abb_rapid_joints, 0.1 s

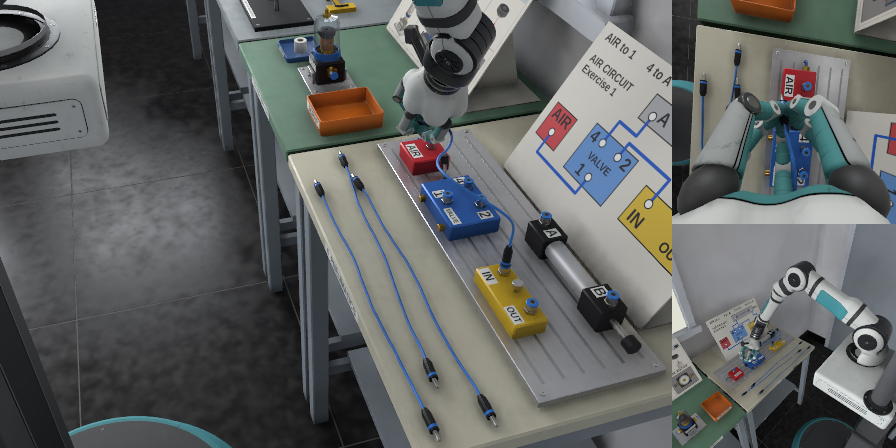R joints -4 61 89 59 40 1, 637 176 138, 5 55 -83, 70 -62 -36, 7, tips 0 -11 143, 10 -3 143, 7 8 143, -9 8 144, -10 -4 143. Torso joints 875. Base. Camera 206 -770 771, 22 74 -64, 96 -29 0
MoveAbsJ [-3.7,60.8,89.3,58.6,39.9,0.7], vmax, fine, tool0;
g_MoveTo 6.7;
Set_thumb [0.0,-11.1,143.2];
Set_index [10.0,-3.2,143.3];
Set_middle [7.2,8.3,142.9];
Set_ring [-8.7,8.4,143.6];
Set_little [-10.5,-3.9,142.7];
Set_torso [875.3];
Set_base [0.0,0.0,0.0];

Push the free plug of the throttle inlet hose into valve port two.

MoveAbsJ [-4.9,59.3,87.4,43.7,37.5,10.3], vmax, fine, tool0;
g_MoveTo 27.7;
Set_thumb [0.0,13.9,123.0];
Set_index [-25.7,8.5,107.5];
Set_middle [-14.7,-20.1,109.6];
Set_ring [15.3,-21.3,107.8];
Set_little [22.8,7.9,110.4];
Set_base [0.0,-0.1,0.0];
